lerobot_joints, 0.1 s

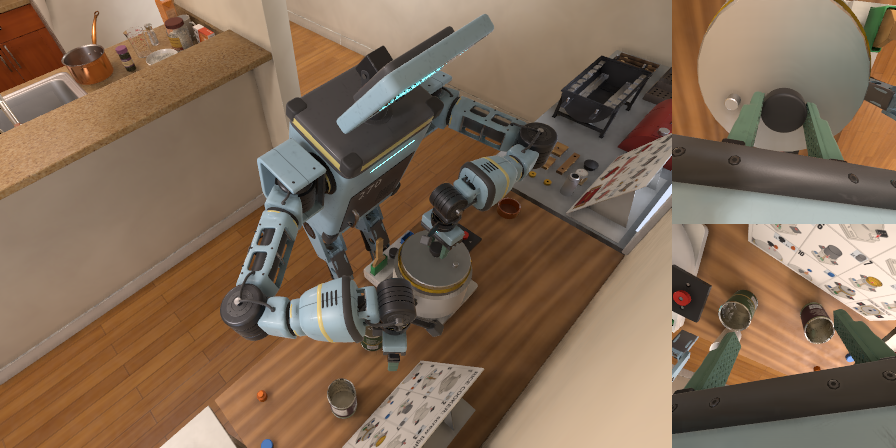R joints 97 61 -69 111 89 -103 5, 440 -320 310, 0 0 -100, 71 -71 0, 100. L joints 105 15 -92 118 87 -89 6, 324 1 245, 0 0 -100, -99 12 0, 42. Torso joints 474. Base. Camera 651 -603 1209, -49 37 -79, 67 74 -7
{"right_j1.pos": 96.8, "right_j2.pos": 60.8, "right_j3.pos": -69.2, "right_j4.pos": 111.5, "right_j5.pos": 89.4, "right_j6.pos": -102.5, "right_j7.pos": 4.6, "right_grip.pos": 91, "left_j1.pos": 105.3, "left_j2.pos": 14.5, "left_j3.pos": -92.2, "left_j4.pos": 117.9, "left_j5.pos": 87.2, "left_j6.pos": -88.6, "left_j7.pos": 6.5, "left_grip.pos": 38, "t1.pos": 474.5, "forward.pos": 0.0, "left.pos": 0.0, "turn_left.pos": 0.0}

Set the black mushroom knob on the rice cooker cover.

{"right_j1.pos": 96.8, "right_j2.pos": 60.8, "right_j3.pos": -69.2, "right_j4.pos": 111.4, "right_j5.pos": 89.4, "right_j6.pos": -102.5, "right_j7.pos": 4.5, "right_grip.pos": 91, "left_j1.pos": 104.6, "left_j2.pos": 14.5, "left_j3.pos": -92.9, "left_j4.pos": 117.8, "left_j5.pos": 86.2, "left_j6.pos": -88.2, "left_j7.pos": 6.4, "left_grip.pos": 29, "t1.pos": 474.5, "forward.pos": -0.3, "left.pos": 0.1, "turn_left.pos": 0.0}
